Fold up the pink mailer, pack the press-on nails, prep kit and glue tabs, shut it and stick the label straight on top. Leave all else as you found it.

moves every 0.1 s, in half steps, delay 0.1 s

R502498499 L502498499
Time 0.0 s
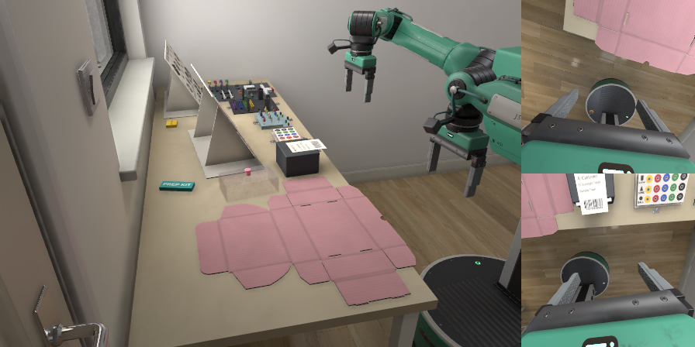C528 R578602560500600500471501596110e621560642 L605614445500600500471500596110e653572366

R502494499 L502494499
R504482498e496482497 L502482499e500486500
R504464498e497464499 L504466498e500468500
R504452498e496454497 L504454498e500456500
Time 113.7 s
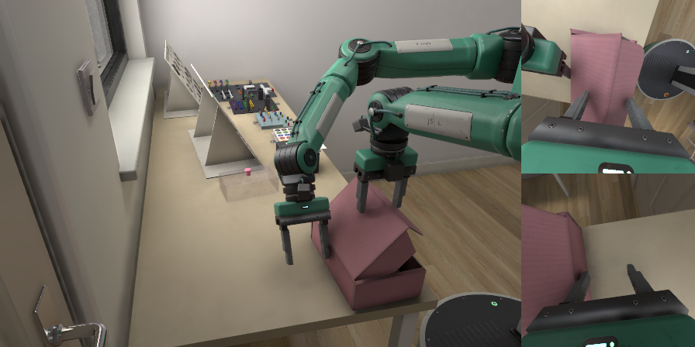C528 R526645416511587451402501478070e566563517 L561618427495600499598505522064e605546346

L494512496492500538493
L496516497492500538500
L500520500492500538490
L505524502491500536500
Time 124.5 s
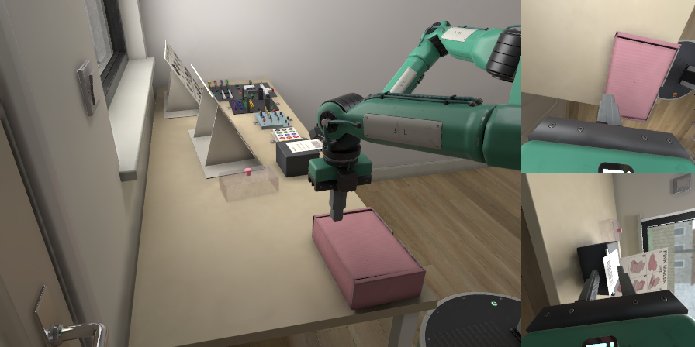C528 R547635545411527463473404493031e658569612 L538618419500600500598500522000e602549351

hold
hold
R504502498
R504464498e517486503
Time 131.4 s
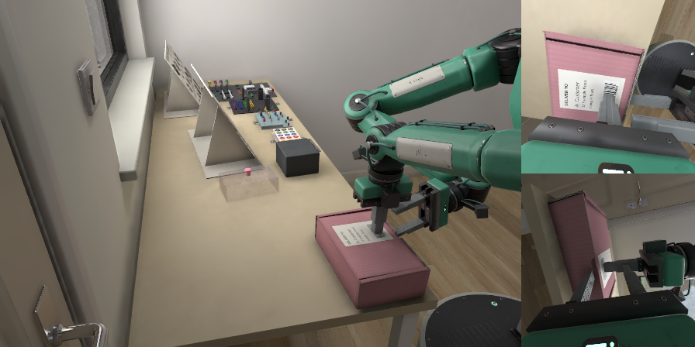C528 R574631435409520464481402495055e576601532 L564635432500600500598500522000e601554350

R468434561506500468506 L503426420500500500520e539462436
R461438560509500464500 L499436409e546470430
R459440561509502464507 L498440407500500500540
R461440564508502462500 L498446416500500500527
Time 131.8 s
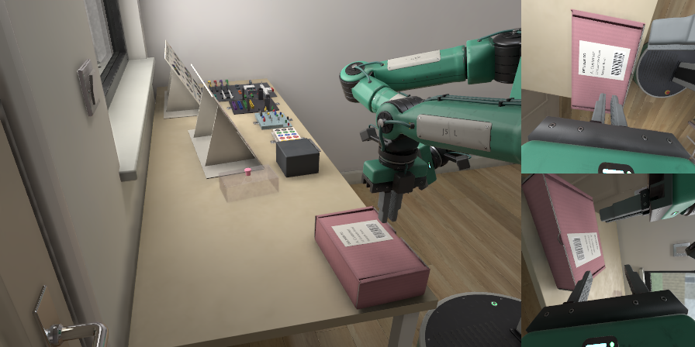C528 R567616448416541465459409490061e576583551 L564618416499600500598501522020e610544337

R465444560506500463512 L501454430499500498540
R479460539504500476500 L503472461
R491482518501500488500
R496496506
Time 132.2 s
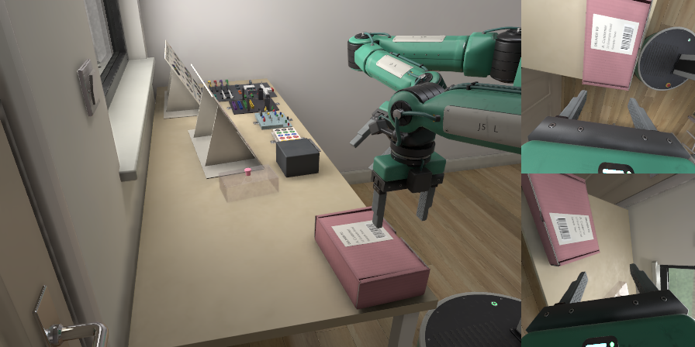C528 R560605460428562468439422486080e583567568 L564609402500600500598500522080e618541327

hold
hold
hold
hold
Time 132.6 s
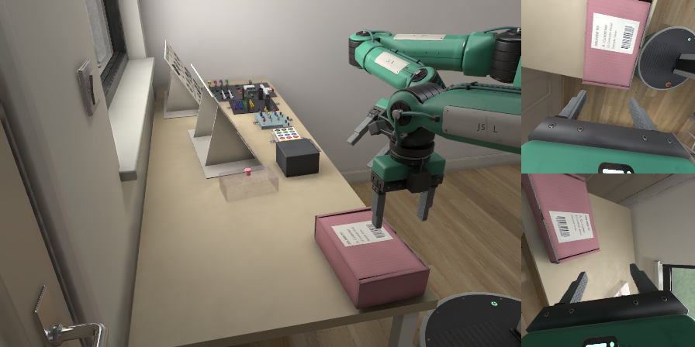C528 R559604461429563468437423486080e584567570 L563609402500600500598500522080e618541327

hold
hold
R503500501
hold
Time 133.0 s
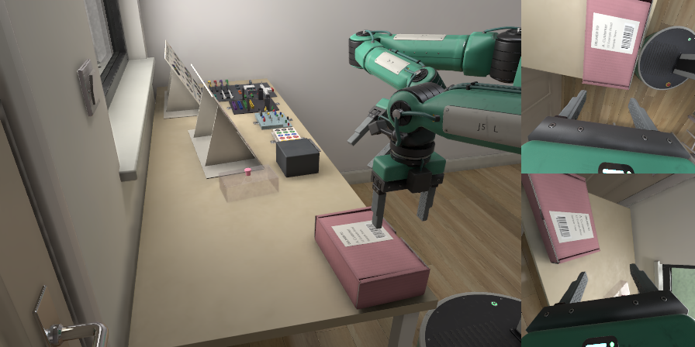C528 R559604461429563468437423486080e584567570 L563609402500600500598500522080e618541327

hold
hold
hold
hold
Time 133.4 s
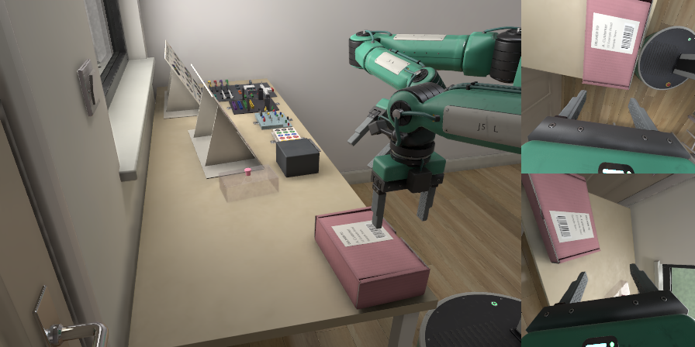C528 R559605461429563468437423486080e584567570 L563609402500600500598500522080e618541327

done
